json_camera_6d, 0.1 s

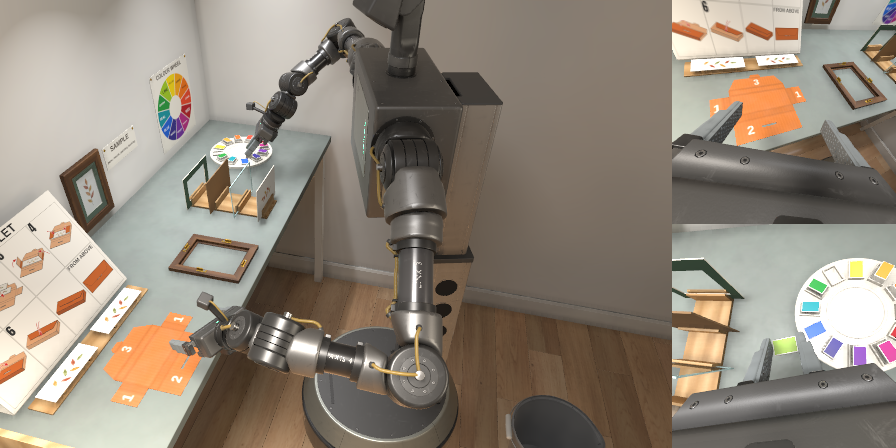R -305 -261 1756, -62 64 45, -5 -60 80, 33. L -288 219 1053, -67 10 74, 64 -43 64, 110. Base. Camera 961, 3 -80 -61
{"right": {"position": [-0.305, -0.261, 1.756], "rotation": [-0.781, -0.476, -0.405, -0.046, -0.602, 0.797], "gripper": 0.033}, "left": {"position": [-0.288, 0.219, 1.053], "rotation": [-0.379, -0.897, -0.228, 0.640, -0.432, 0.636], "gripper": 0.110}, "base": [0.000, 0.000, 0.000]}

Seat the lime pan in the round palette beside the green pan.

{"right": {"position": [-0.323, -0.271, 1.766], "rotation": [-0.775, -0.557, -0.298, 0.123, -0.595, 0.794], "gripper": 0.027}, "left": {"position": [-0.288, 0.219, 1.053], "rotation": [-0.379, -0.897, -0.228, 0.640, -0.432, 0.636], "gripper": 0.110}, "base": [0.000, 0.000, 0.000]}
